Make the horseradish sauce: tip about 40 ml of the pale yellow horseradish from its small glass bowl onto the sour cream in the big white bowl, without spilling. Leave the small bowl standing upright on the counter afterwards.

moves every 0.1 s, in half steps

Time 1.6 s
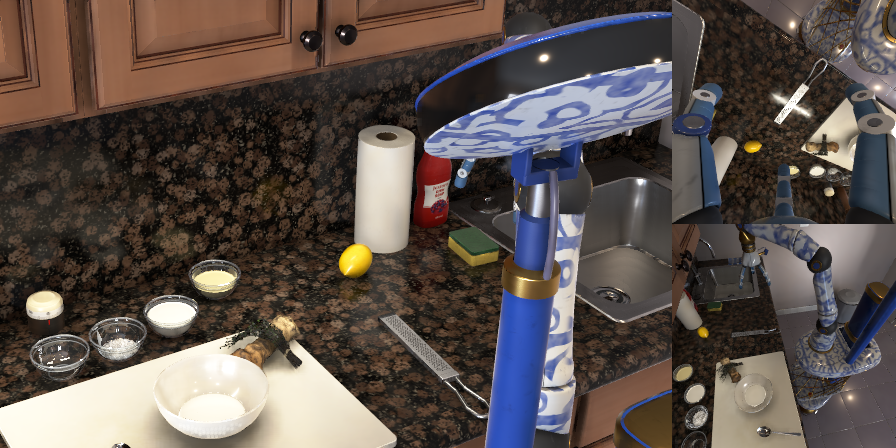C528 R575694643500600500416500446142t500418647i571541647m429541647e573653565

hold
R495506502501504503500t500506500i495497500m505497500
R487514506502510505500t500512500i490494500m510494500
R474528511504520512500t500511500i490494500m510494500
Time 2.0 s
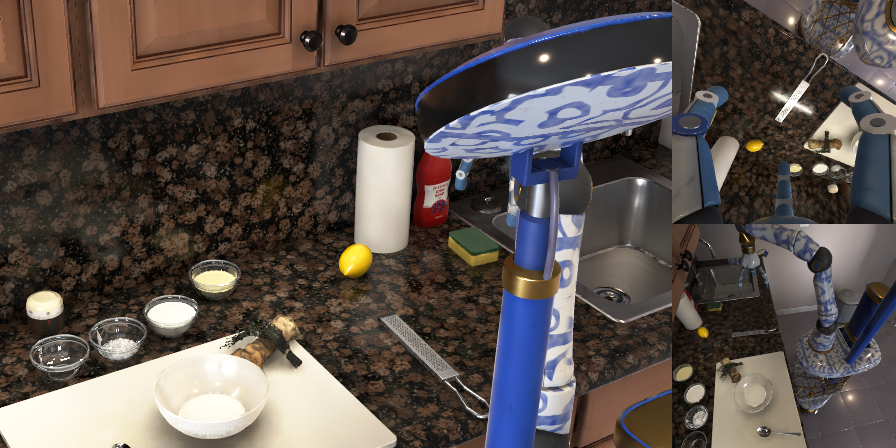C528 R573696644498600501413498450130t500427647i563536647m437536647e573653564

R458544520505532519500t500509499i491495499m509495499
R445554526506540524500t500506500i491495500m509495500
R438554528505544526500t500505500i490495500m510495500
R435550529502546529500t500506500i490494500m510494500
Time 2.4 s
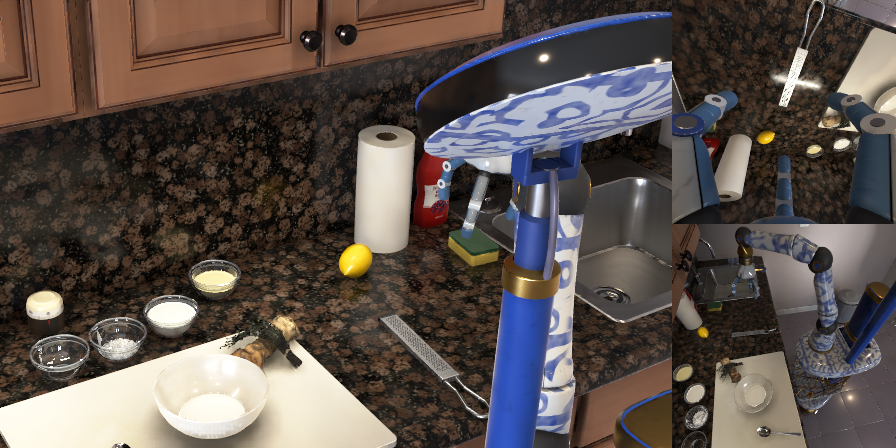C528 R561707650482598507404484477108t500435647i552530647m448530647e573653564

R435548531499546530500t500507500i490494500m510494500
R435544535497546529500t500508500i490494500m510494500
R433542534497546529500t500508500i490494500m510494500
R431538535496546528500t500508500i490494500m510494500
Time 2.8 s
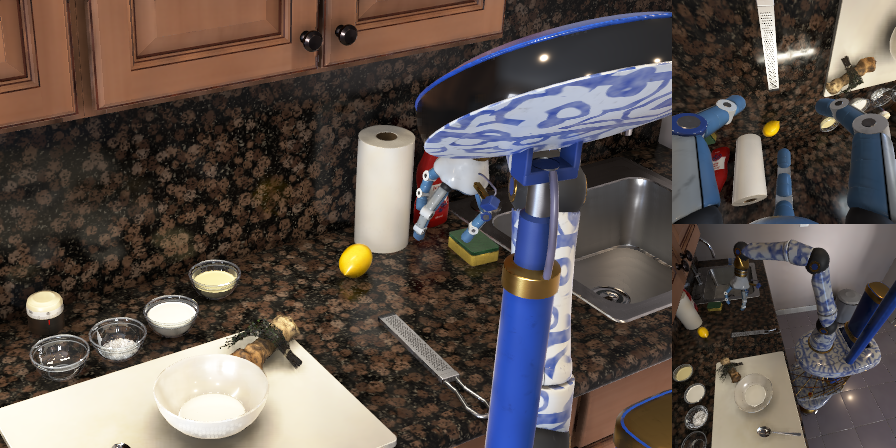C528 R546717657466593514407465510083t500445647i540523647m460523647e572654566

R431536535493546529500t500508500i490494500m510494500
R430534537491544529500t500509500i489494500m511494500
R430530537489544530500t500510500i489494500m511494500
R427528538487542529500t500512500i489494500m511494500
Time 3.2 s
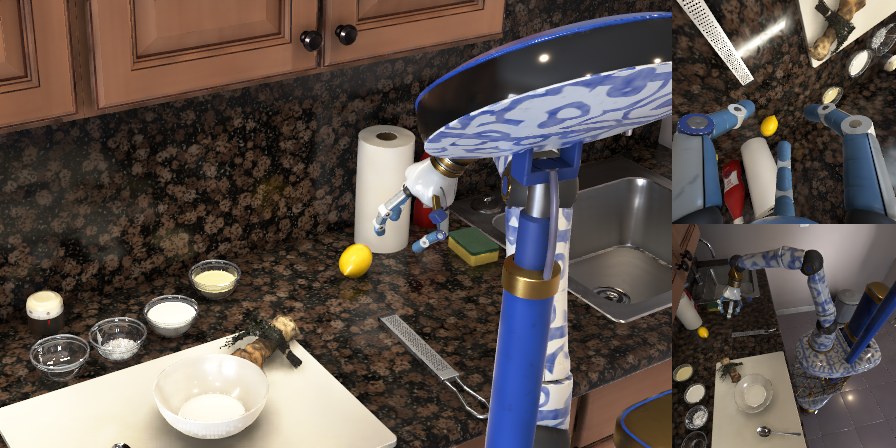C528 R531724665453586519424450541057t500456647i528516647m472516647e571656572

R429528539484542530500t500512500i490494500m510494500
R429528539482542530500t500512500i495497500m505497500
R429526539480542529500t500513500i496498500m504498500
R428524541478540528500t500504500i497499499m502499499
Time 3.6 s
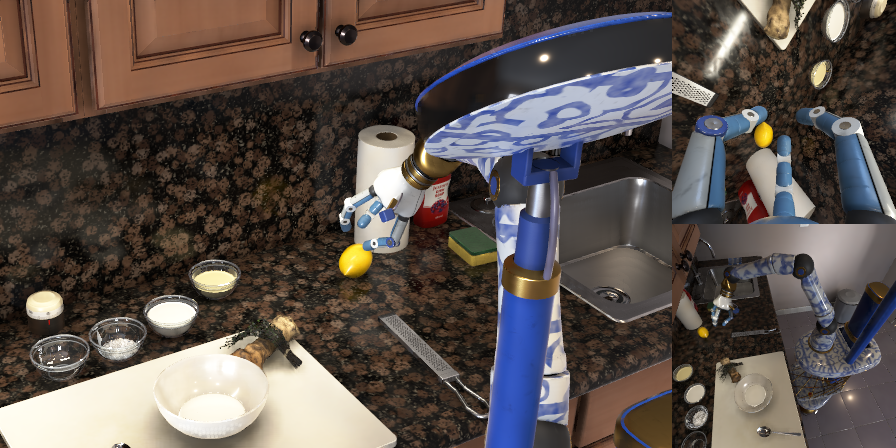C528 R516729674443579523452445568035t500472647i521512647m479512647e568660580

R428524541477540527500t500506498i489494496m511494496
R430526542477540527500t500503500i500499500m501499500
R431526540475538527500t500505499i497498499m504498499
R431526540472538528500t500510497i492495496m508495496
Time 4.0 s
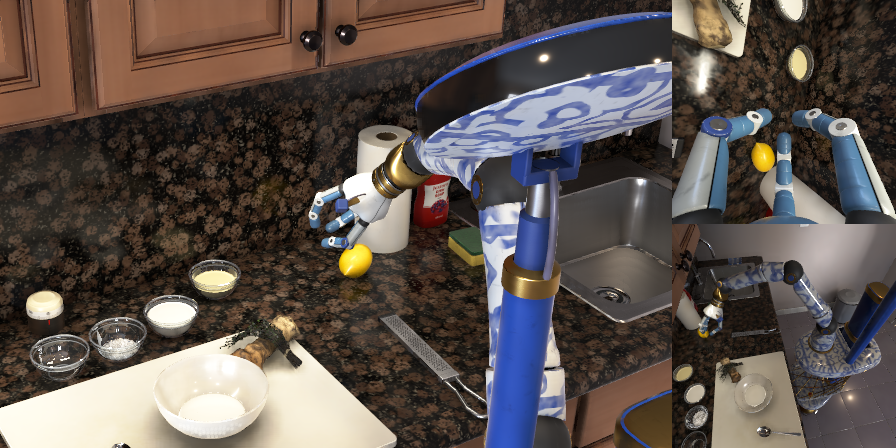C528 R502735682436572526483454587025t500476646i517509645m484509646e564666589

R431526540472538528500t500500501i502501501m497501501
R433526541471538525500t500499501i505503502m495503502
R436526539469536525500
R436528539469536525500
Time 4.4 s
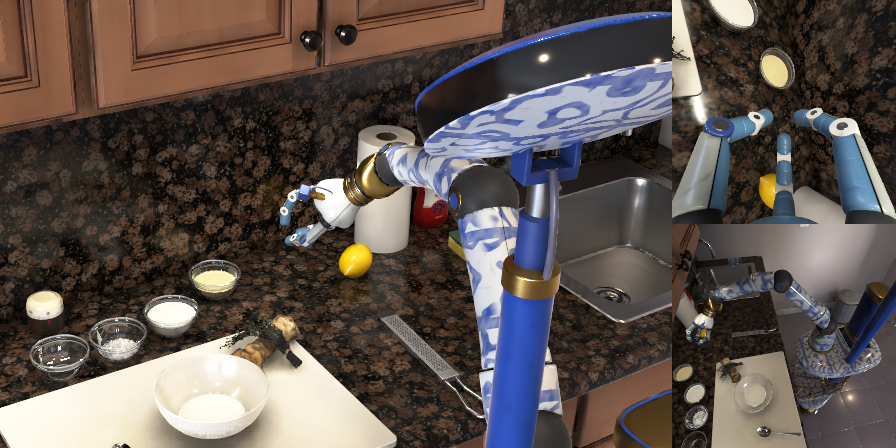C528 R488741691431567528515474596028t500477646i519511646m481511646e557675597

R438530538469534525500m498501500
R439532536467534524500
R443534538465534523500
R443536536464534521500
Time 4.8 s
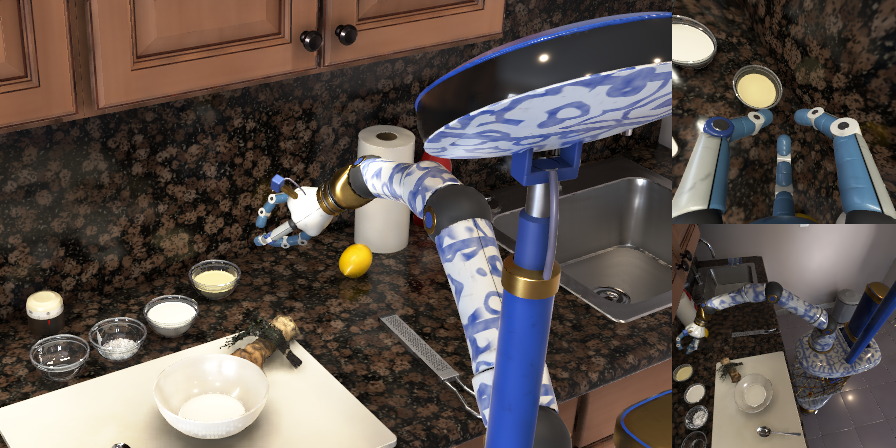C528 R475748699428563530540503592030t500477646i520511647m480511646e550686605

R446536535465534519500
R454534530470530516500
R465530525475524514500
R474522518480518512500
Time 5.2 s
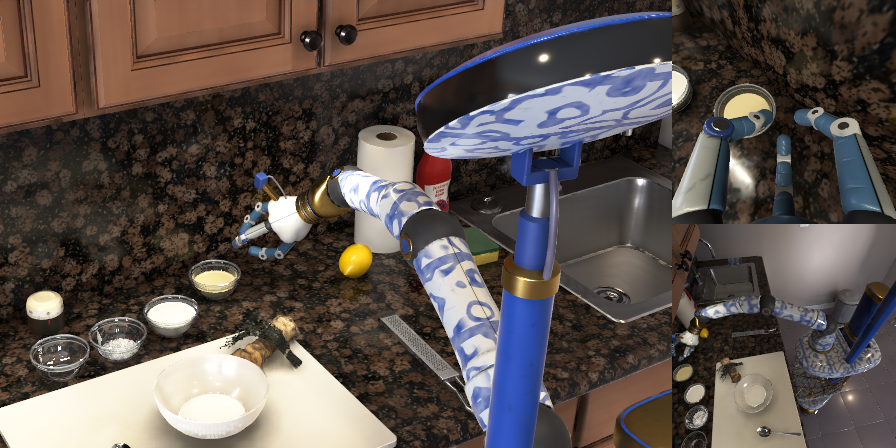C528 R467755704427562531555526579030t500477646i520511647m480512646e542699610

R483514511486512508500
R490506505
hold
R500500500500502500500
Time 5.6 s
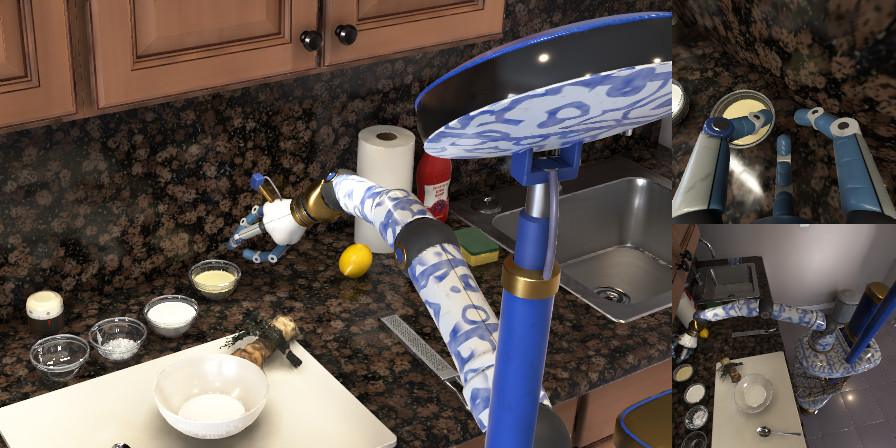C528 R465756705427561531558531576030t500477646i520511647m480512646e541703612

hold
hold
R501508498
R500520494
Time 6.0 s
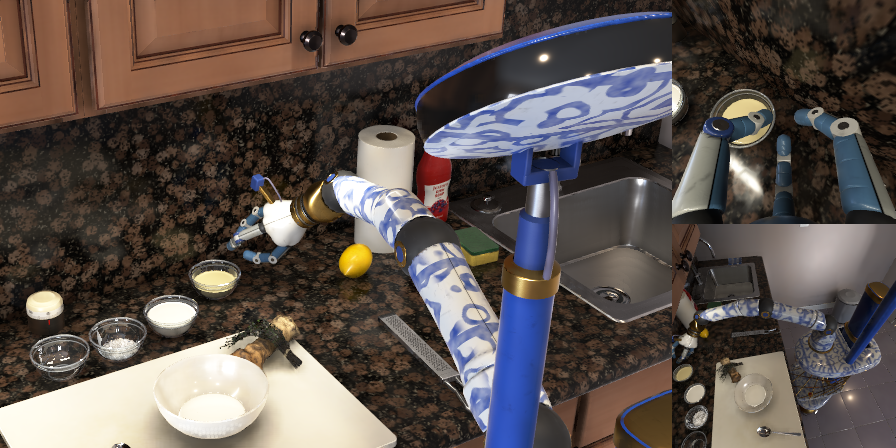C528 R465757705427561531558531575030t500477646i520511647m480512646e541703611

R495530492
R490538492
R488538493
R489534496
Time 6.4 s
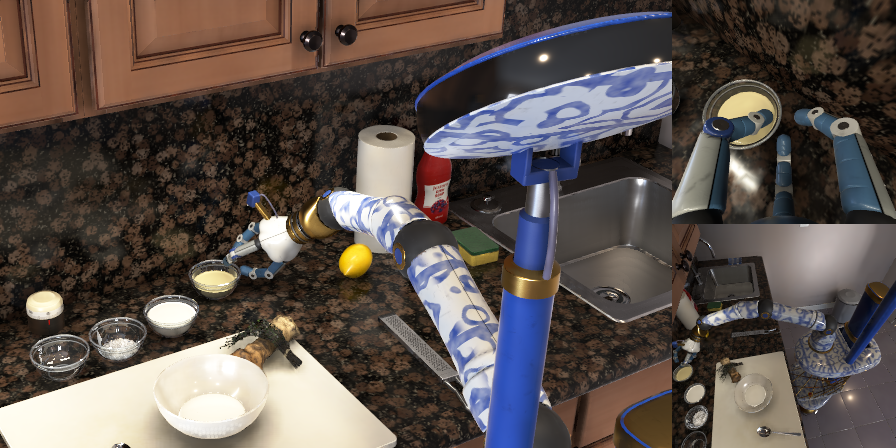C528 R463765703427561531558531575030t500477646i520511647m480512646e540704612

R491524496
R492518499
hold
R498502499
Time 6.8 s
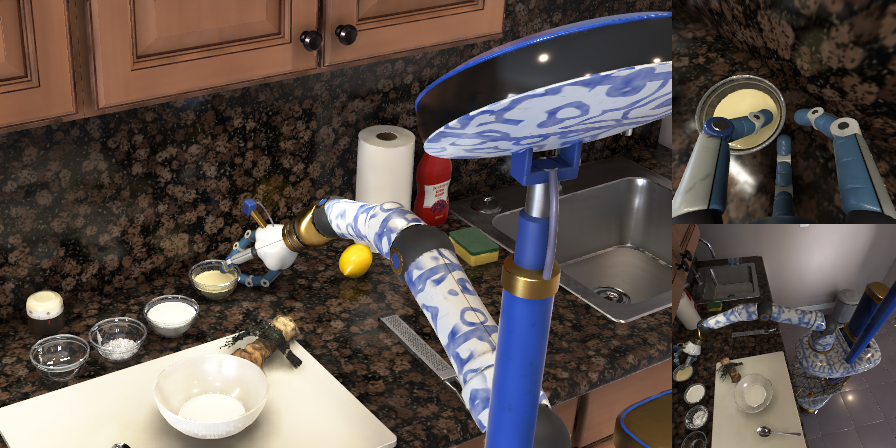C528 R461768703427561531558531575030t500477646i520511647m480512646e539706612

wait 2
Ri499500500
Rt500504500i496497500m504498500
hold
Rt500504500i495497500m504498500
Rt500504500i495498500m504498500
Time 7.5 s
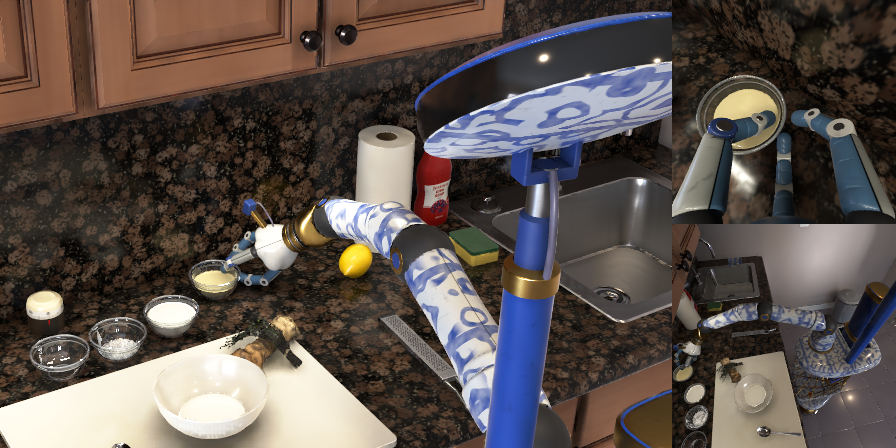C528 R461768703427561531558531575022t500481646i516509647m483510646e539706612

Rt500504500i495498500m504498500
Rt500504500i495497500m504498500
Rt500504500i495497500m504497500
Rt500504500i495497500m504497500
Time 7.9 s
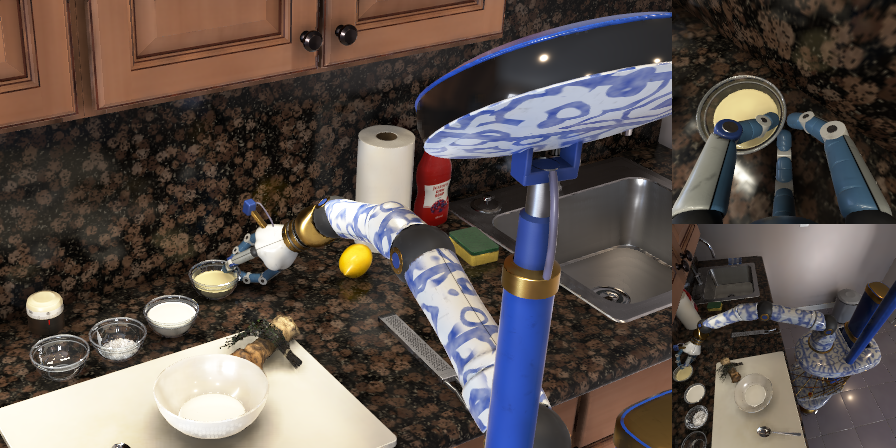C528 R461768703427561531558531575011t500485646i510506647m488507647e539706612

Rt500504500i495497499m504497500
Rt500499500i495497500m504498500
Rm505498500
Ri497498500m505498500
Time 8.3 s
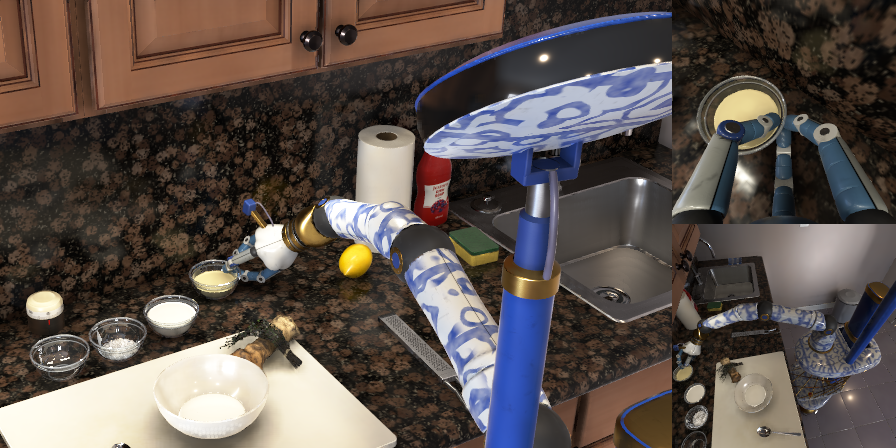C528 R461768703427561531558531575005t500486647i506503647m491505647e539706612

Rt500501500i498499499m503498500
Rt500511495i486492490m513493491
Rt500520490i475486481m523487482
Rt500524485i469483473m529484474
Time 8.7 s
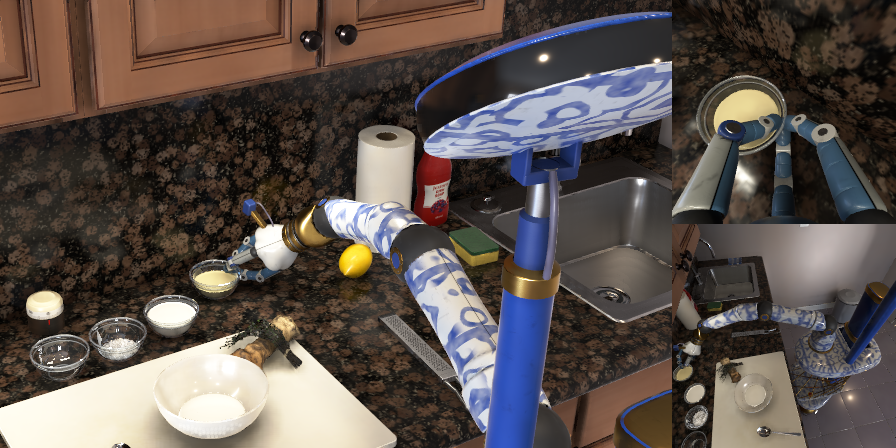C528 R461768703427561531558531575000t500489646i505502646m494502646e539706612

R500492500
R502482501t500522486m528485476
R501460496
R501438492
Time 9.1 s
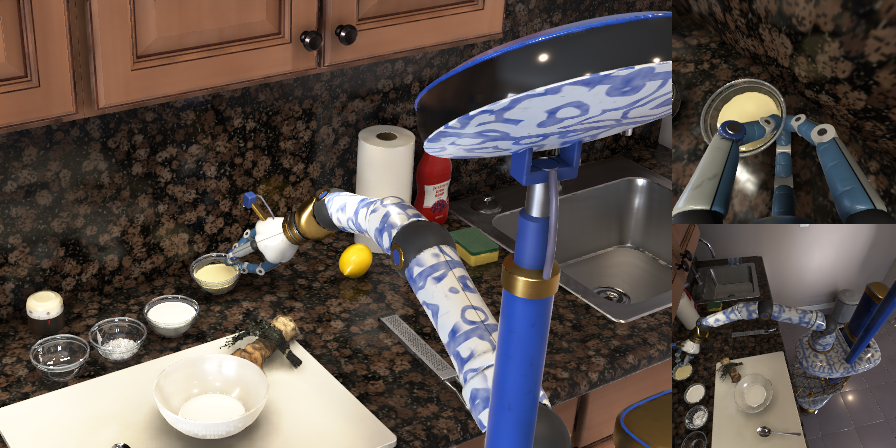C528 R461763703427561531558531575000t500489645i504501646m495503646e539704611

R501424487
R503420482
R502432477
R502448477
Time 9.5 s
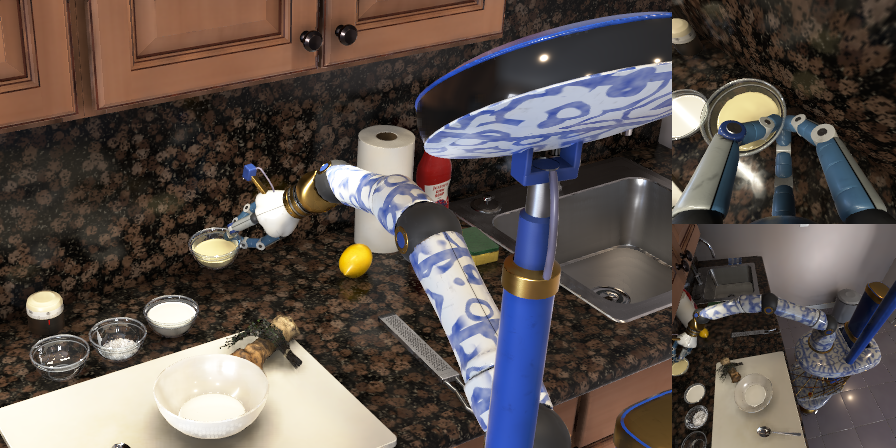C528 R462748699427561531558531575000t500489645i504501646m495503646e540694607

R502470484
hold
R501496498
hold
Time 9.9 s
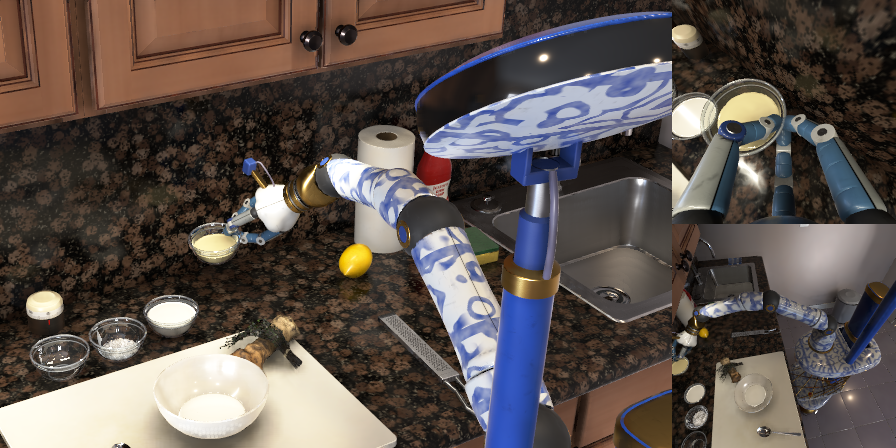C528 R462745698427561531558531575000t500489645i504501646m495503646e541691605

hold
hold
Re512502507
Re524502511
Re525502512
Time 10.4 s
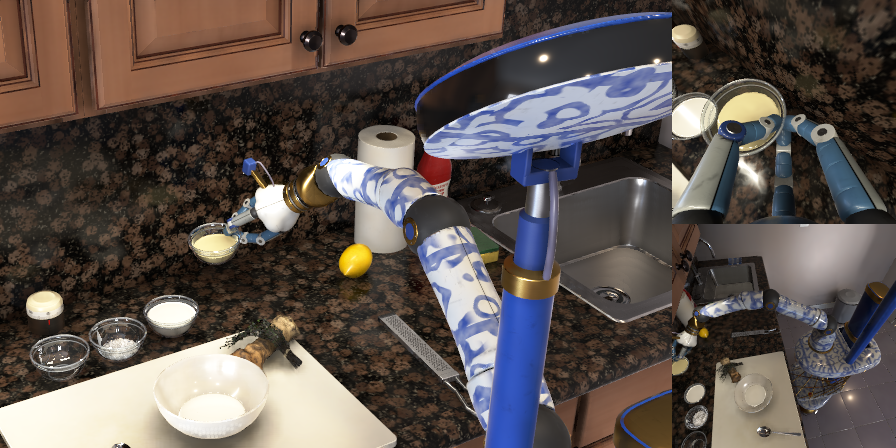C528 R462745698427561531558531575000t500489645i504501646m495503646e543691606

R502498490
R504498474e524474492
R506494446497502501500
R509490420
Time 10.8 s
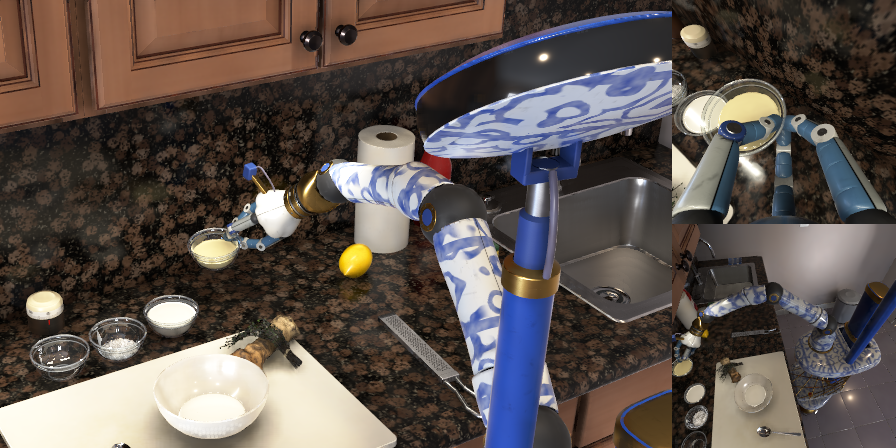C528 R463744690427561532559532574000t500489645i504501646m495503646e548685604

R512492397497502501500
R513494389496504500500
R513494387494504500500
R512496385496502500500
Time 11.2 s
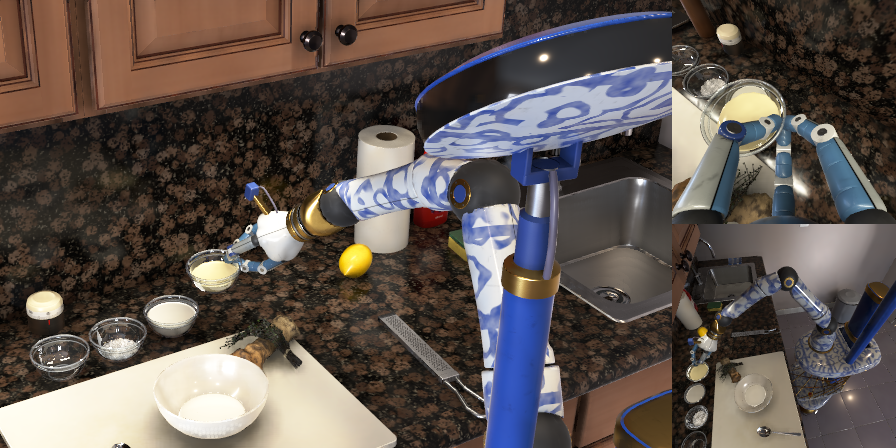C528 R465743667428561533561533572000t500489645i504501646m495503646e557670592

R512498385496502500500
R513500387494504500500
R511500387
R511502387496502500500
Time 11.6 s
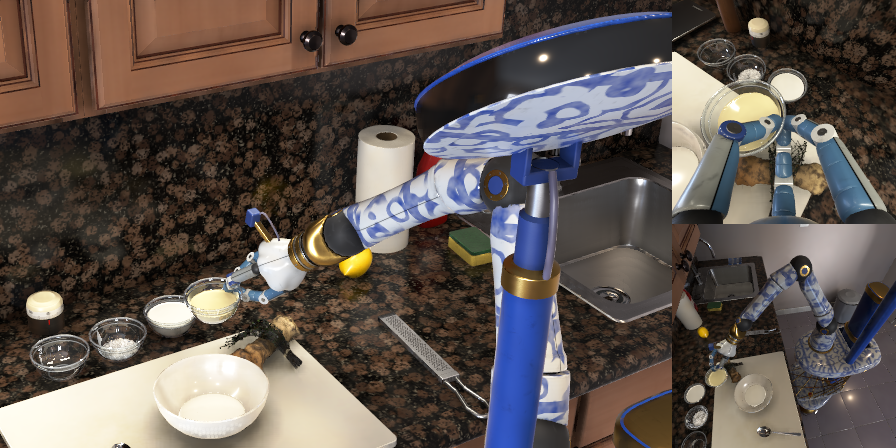C528 R467742643429561534563535570000t500489645i504501646m495503646e565661581

R511506387494504500500
R513508387e577510512
R512506385495502502500e567514515
R511502387495502502500e547510507
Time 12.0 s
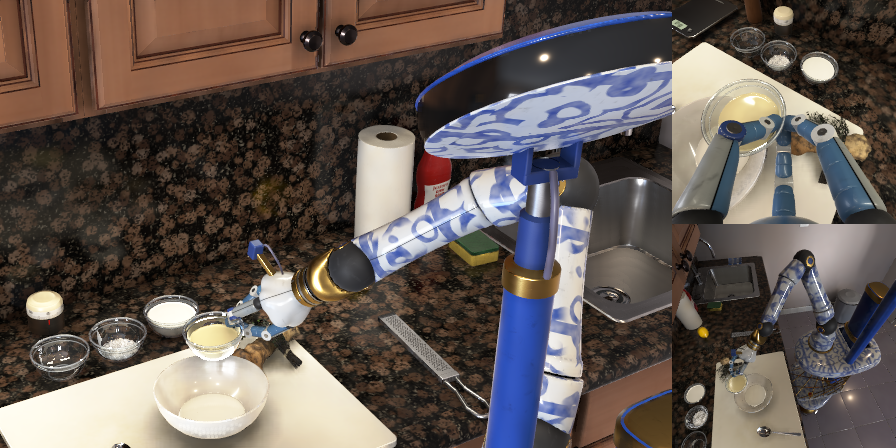C528 R470743619429562534565537567000t500489645i504501646m495503646e580661581

R509500398498502499500e520496486
R507496421504502495500
R504488450514502486500
R502478479524502477500e447448387
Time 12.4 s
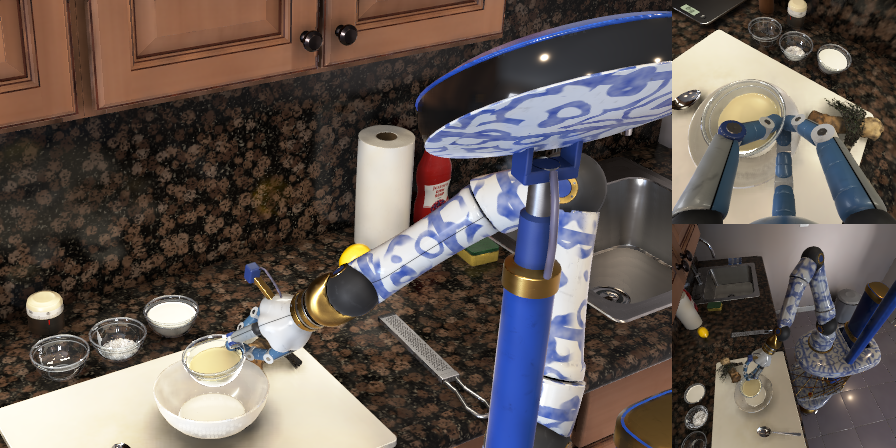C528 R471742605435564540568527568000t500489645i504501646m495503646e580657572

R498472495533500470500e440456383
R496468499538500468500e443472397
R494470493542500465500e446484413
R491470490543500461500
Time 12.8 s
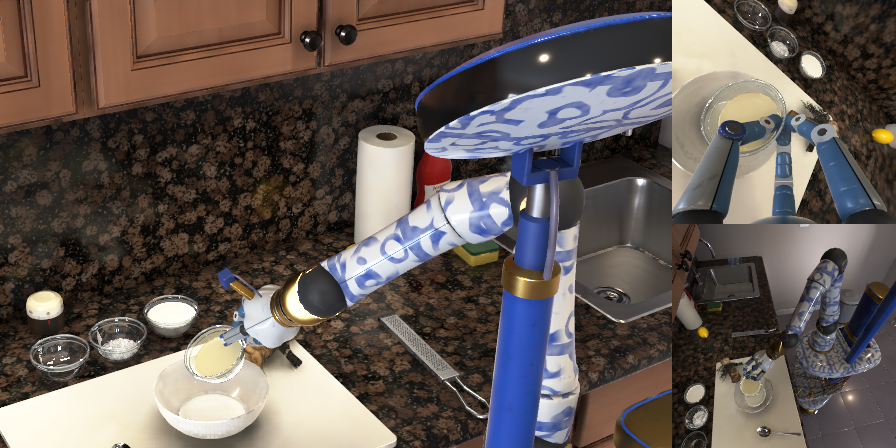C528 R471736604451565558570490570000t500489645i504501646m495503646e568650551

R488472487543500461500
R485474483545500462500
R484478481545500462500
R482484480545502462500
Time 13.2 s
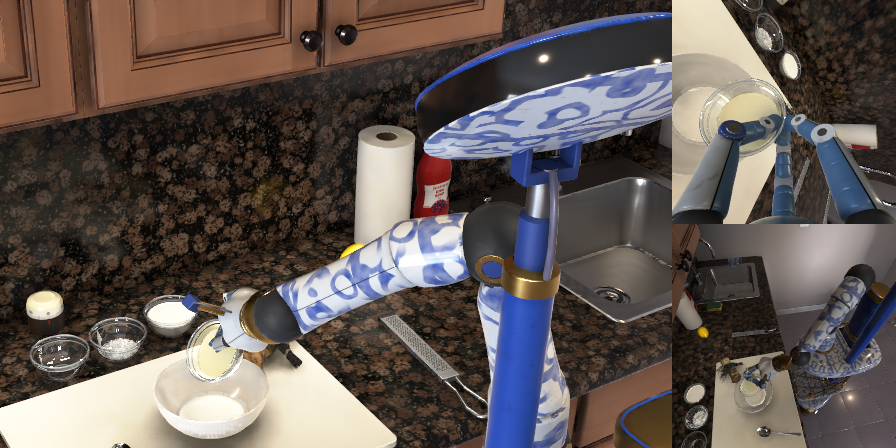C528 R468730602469554578561449560000t500489645i504501646m494502646e552652526

R480488479543502461500e428540414
R480492475544500459500e431546424
R478494474545500462500
R476496474545500462500
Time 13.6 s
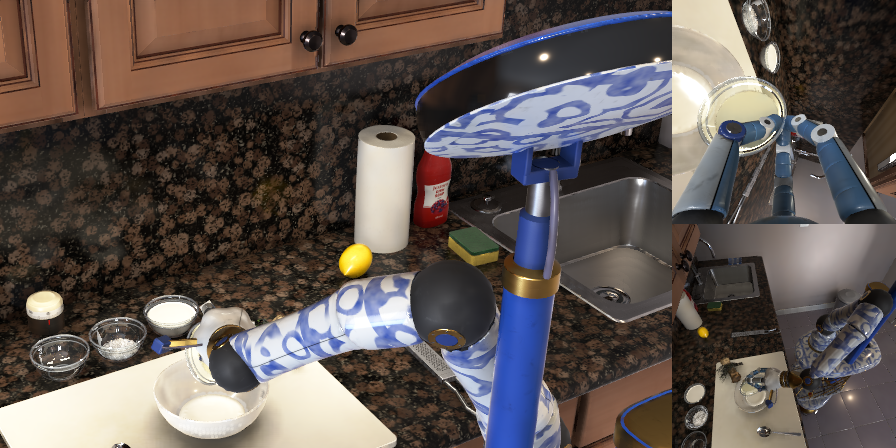C528 R464728597482534592541417538000t500489645i504501646m494502646e538662508

R476502474545500462500
R476506474545500462500
R478510474542500463500i471484474
R481512478536500467500
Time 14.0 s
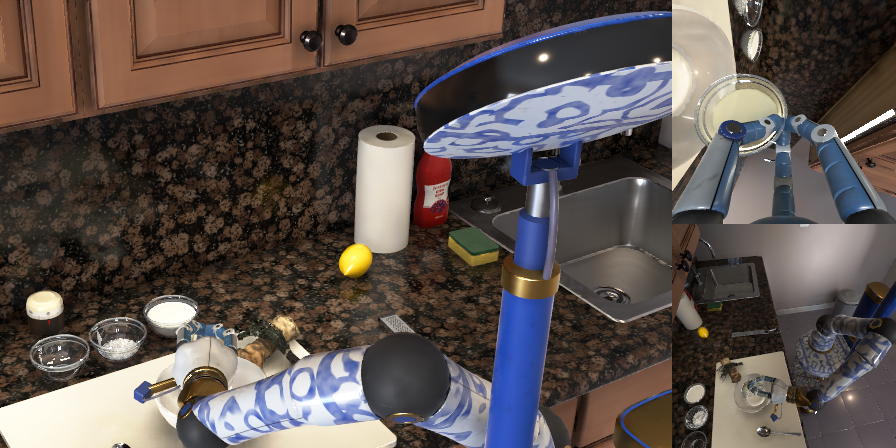C528 R459729591488508599515402510000t500489645i504502646m494502646e525677495

R485510483529500475500
R492506488519500484500
R496504494510500491500
hold
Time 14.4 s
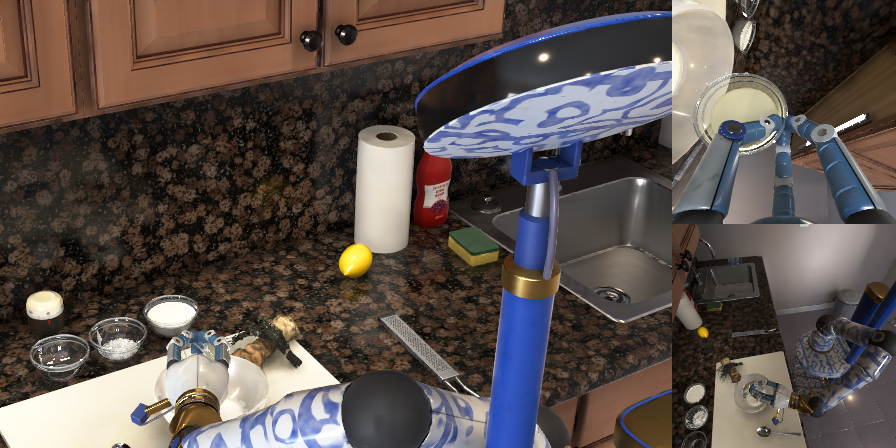C528 R457730589489497599504400498000t500489645i504502646m494502646e520686490

R500498500
hold
R500498500502500501500
hold
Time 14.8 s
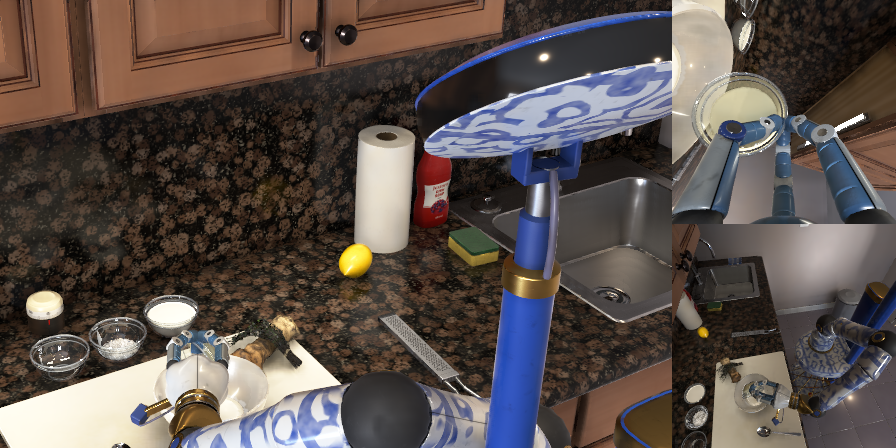C528 R457730589489497599505400497000t500489645i504502646m494502646e520686490

hold
hold
hold
hold
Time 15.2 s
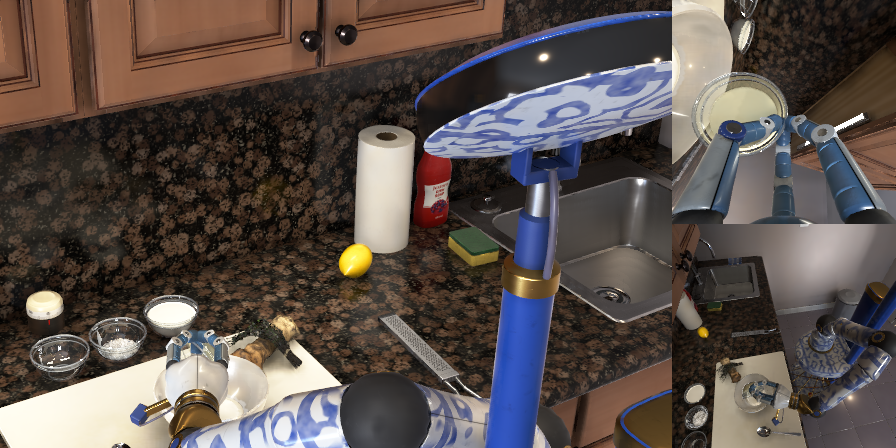C528 R457730589489497599505400497000t500489645i504502646m494502646e520686490

hold
hold
hold
hold
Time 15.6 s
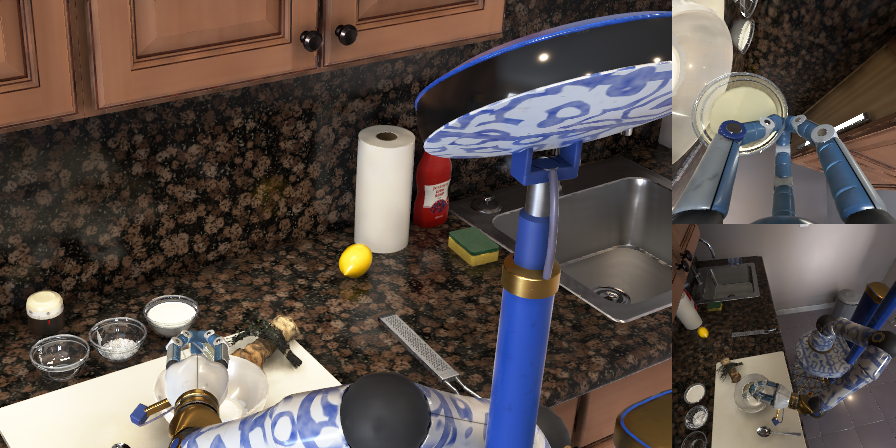C528 R457730589489497599505400497000t500489645i504502646m494502646e520686490

hold
hold
hold
hold
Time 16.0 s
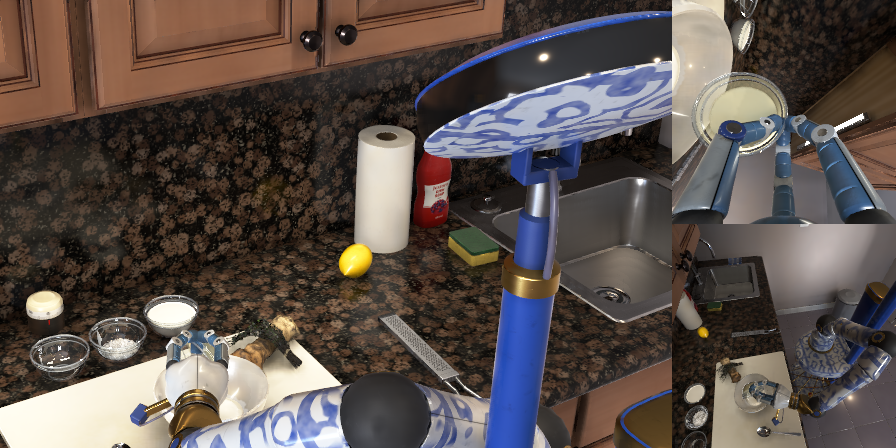C528 R457730589489497599505400497000t500489645i504502646m494502646e520686490

hold
hold
hold
hold
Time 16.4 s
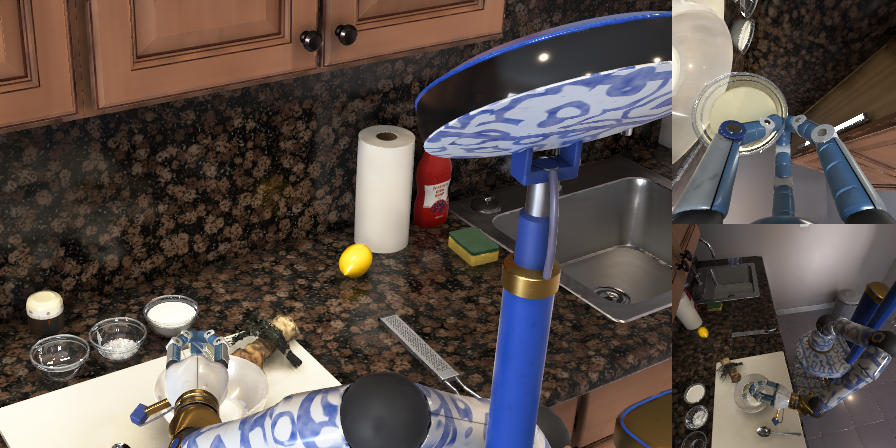C528 R457730589489497599505400497000t500489645i504502646m494502646e520686490

R503358486537500504500e531462508
R508264479562500507500e551434524
R513430501516500502500e517468522
R505632526468500494500e469516514
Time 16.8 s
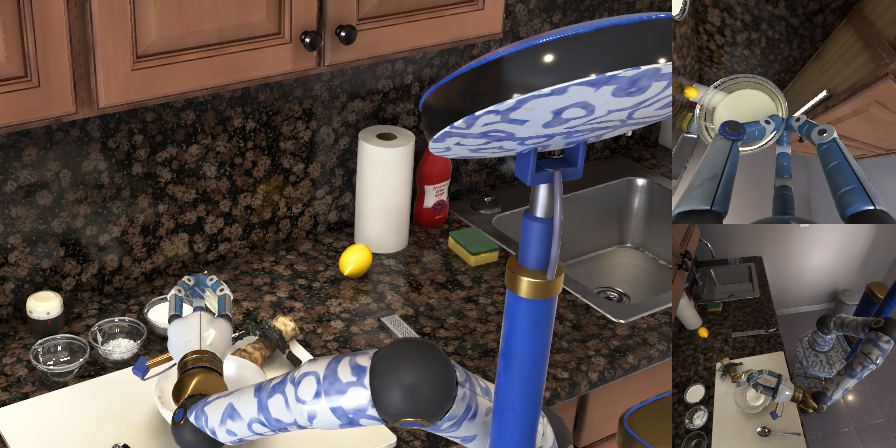C528 R459711589489482598506402482000t500490645i504502646m494502646e526678494

R500532511495500496500e490510498
R509350488540500502500e532472500
R515450499510500502500e514486503
R506634524465502495500e471518508
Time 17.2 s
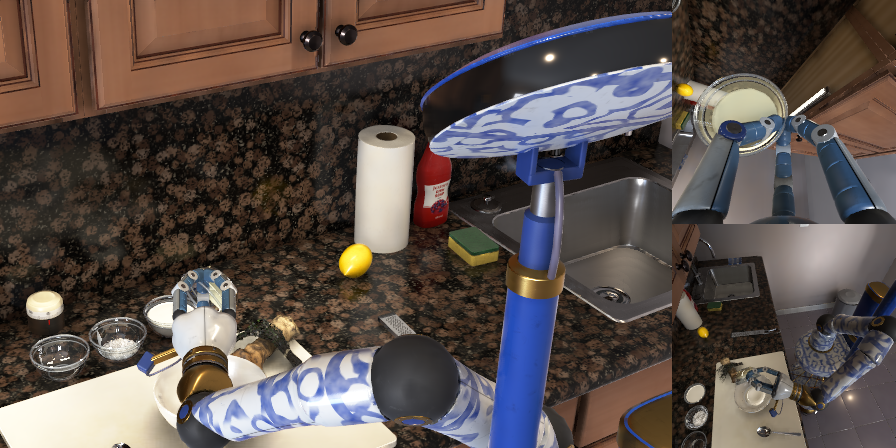C528 R460710590489480597505402481000t500490645i504502646m494502646e527677494

R499534513493502497500e492508499
R508348490537500504500e536462512
R515448499511500500500e517466524
R506632524466500493500e472504523
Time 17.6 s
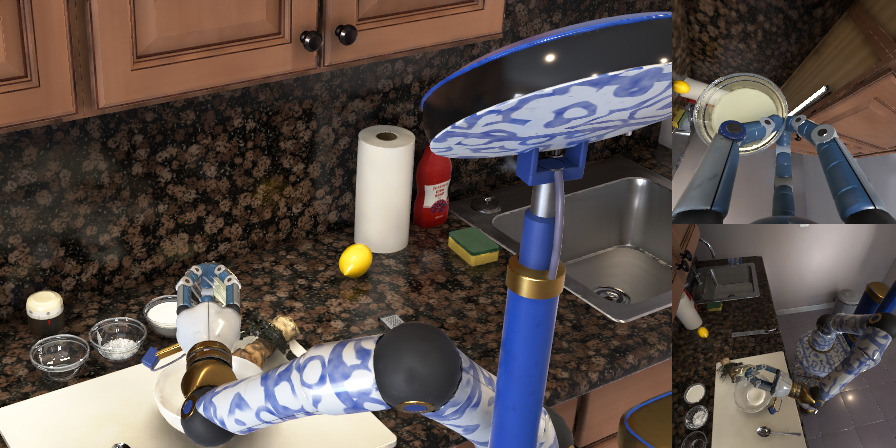C528 R462708591489479597504402479000t500490645i504502646m494502646e527675496

R496534509493500497500e493502506
R504352484536500505500e536476497
R509454493507500503500e515488501
R501640515464500495500e467520507
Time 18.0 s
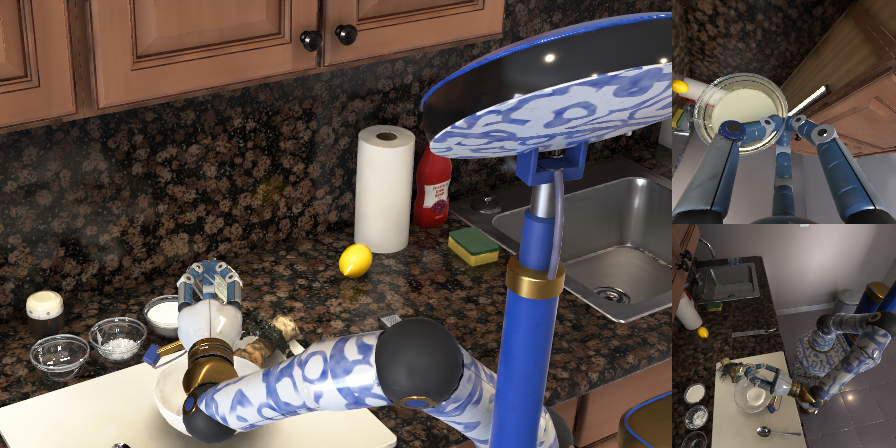C528 R462708592489479597504402480000t500490645i504502646m494502646e528674497

R494540504493500497500e489508500
R502352484536500505500e534478496
R508454495507500503500e515488501
R501640515464500495500e467520507
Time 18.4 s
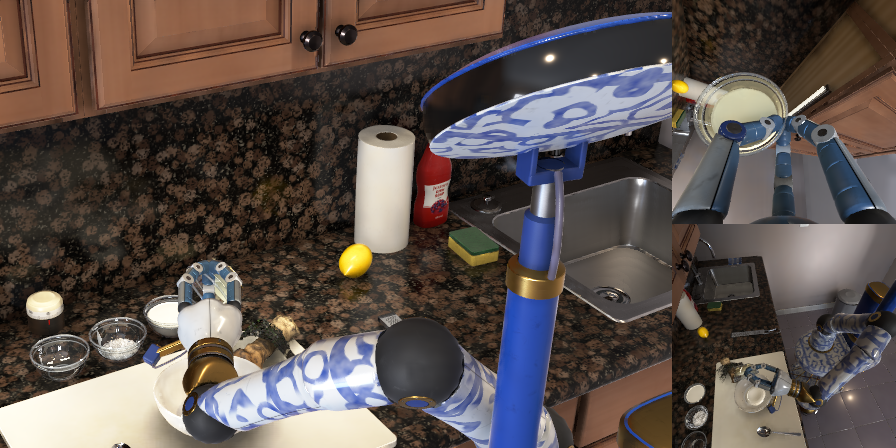C528 R462708592489479597504402480000t500490645i504502646m494502646e528674497

R494540504493500497500e489508500
R503354482536500505500e534478496
R508454495507500503500e514488503
R500638517464502495500e467520509
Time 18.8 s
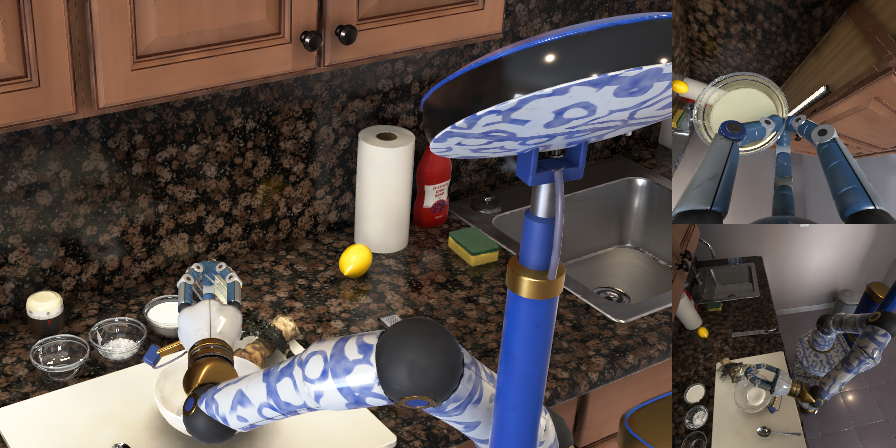C528 R462708592489479597504402480000t500490645i504502646m494502646e528674497

R493538506493500497500e489508500
R503354482538500506500e534478496
R509454493507500503500e515488501
R500638517464500495500e469520507
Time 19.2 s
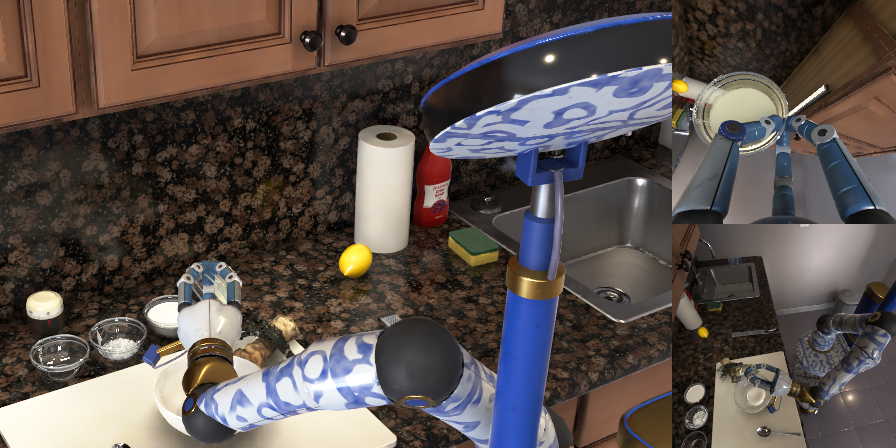C528 R462708592489479597504402480000t500490645i504503646m494502646e528674498

R494540504493500497500e489508500
R503354482536500505500e534478496
R509454493507500503500e513488501
R500638517463500496500e467520507
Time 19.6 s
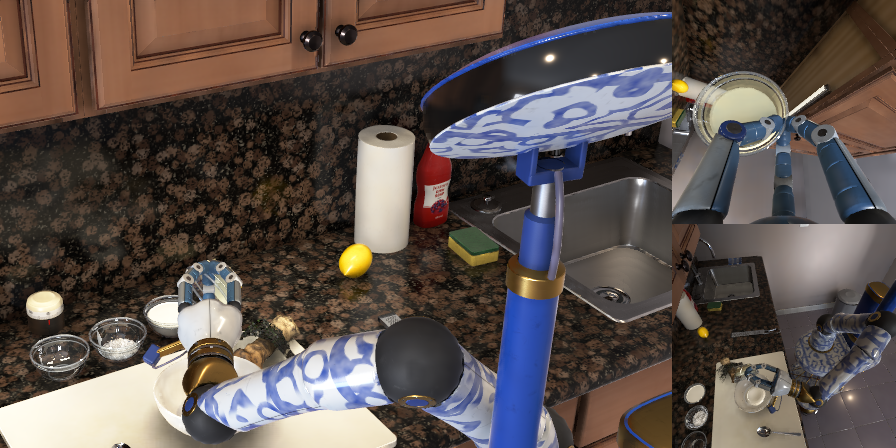C528 R462708592489479597504402479000t500490645i504503646m494502646e528674497

R493540506493500497500e489508500
R502354484537500504500e533478498
R509454493507500503500e514488503
R501642515463500496500e468530494
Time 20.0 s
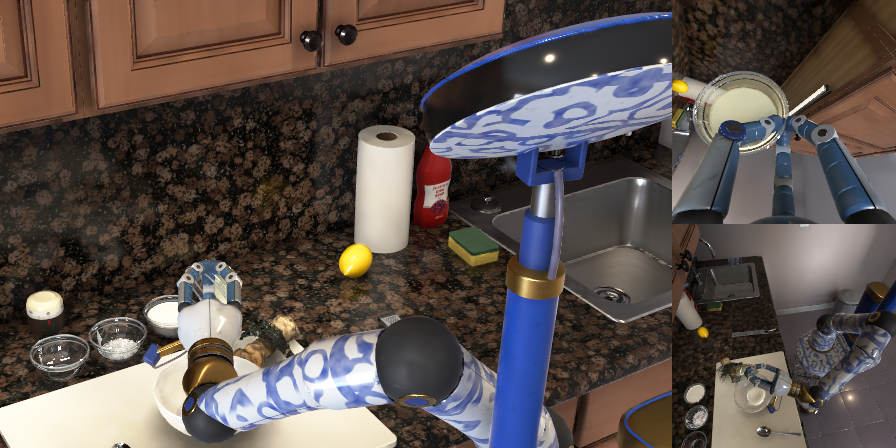C528 R462708592489479597504402480000t500490645i504503646m494502646e528673498

R493562508486500497500e485530477
R502354484537500504500e533484487
R509392487524500505500e527468513
R501614513469500497500e474502522
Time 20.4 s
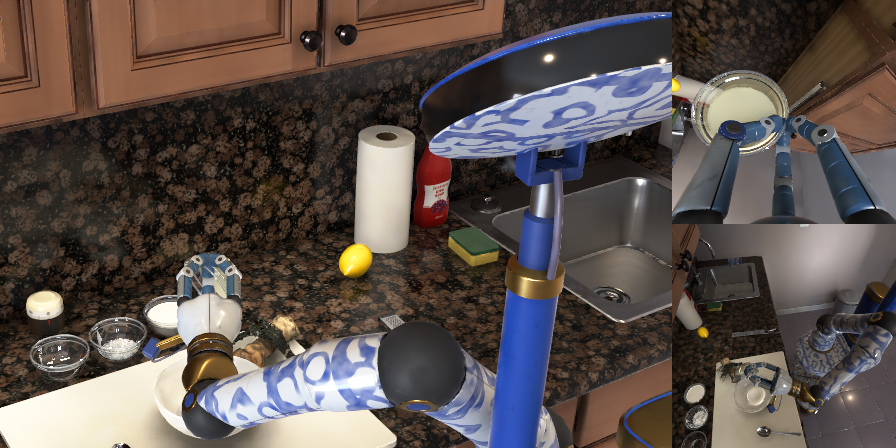C528 R462703591489475596505403475000t500490645i504503646m494502646e528674496

R493610512474500496500e472512511
R501396487529500503500e522486498
R508386486526500504500e530480499
R504600512471500497500e480512507
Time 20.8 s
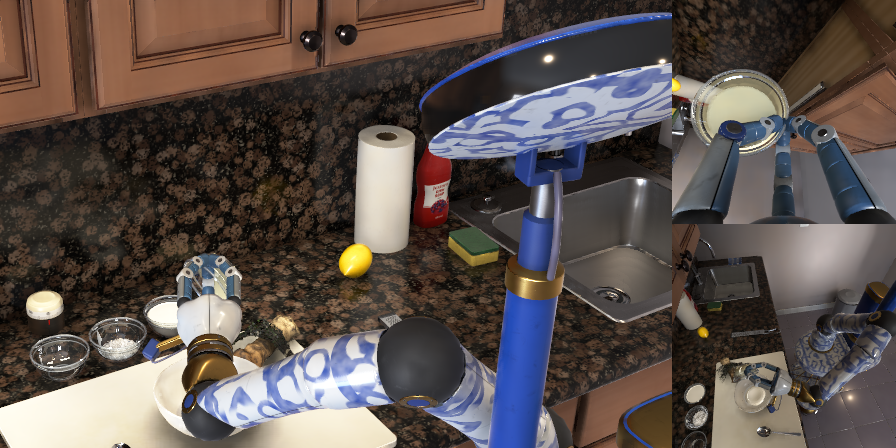C528 R462702591489475596504403475000t500490645i504503646m494502646e528673497

R493608512474500496500e473516503
R500396489529500503500e521486495
R508386486526500504500e529478498
R505600510471500497500e478512507
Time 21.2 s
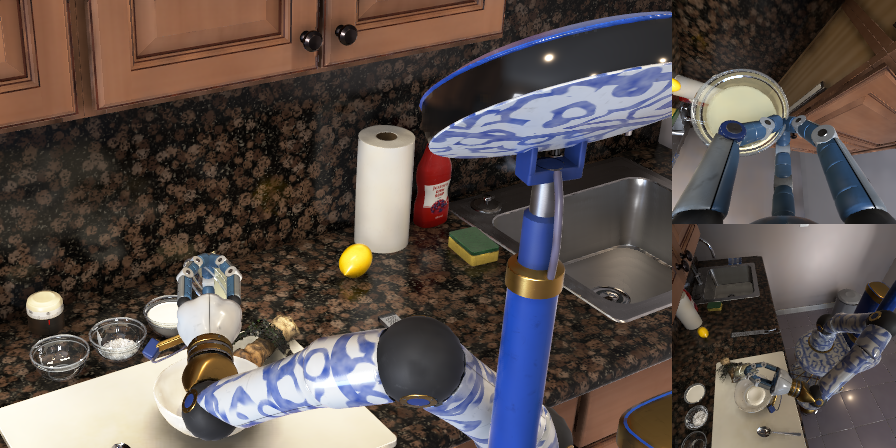C528 R462702591489475596504403475000t500490645i504503646m494502646e528673497

R493694523451500494500e453532510
R499614513472502496500
R506524502
hold
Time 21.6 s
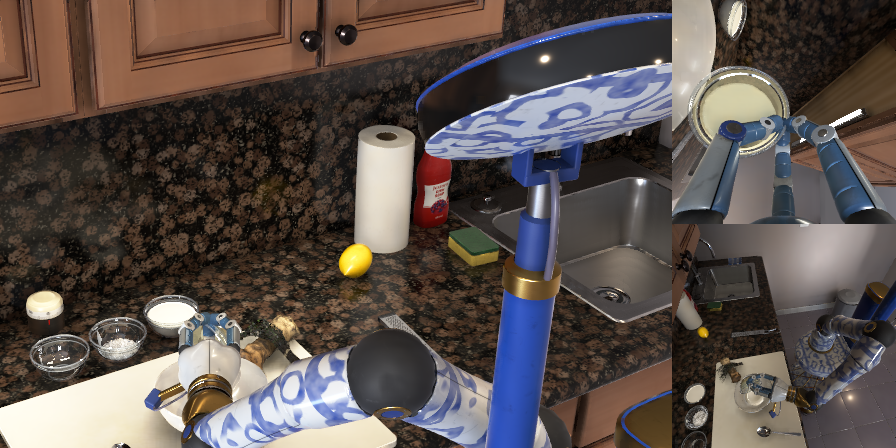C528 R461725593489493599502400493000t500490645i503503646m494502646e522678498

hold
hold
hold
hold
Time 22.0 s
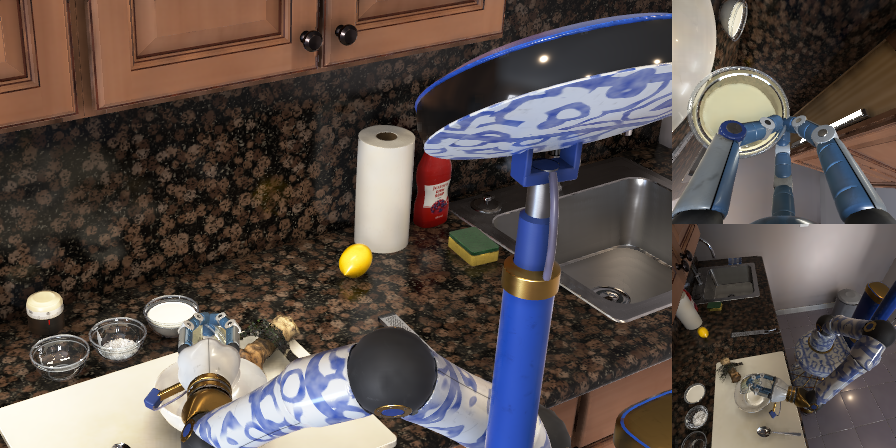C528 R461725593489494599502400494000t500490645i503503646m494502646e522678498

hold
hold
hold
R501474498506500500500
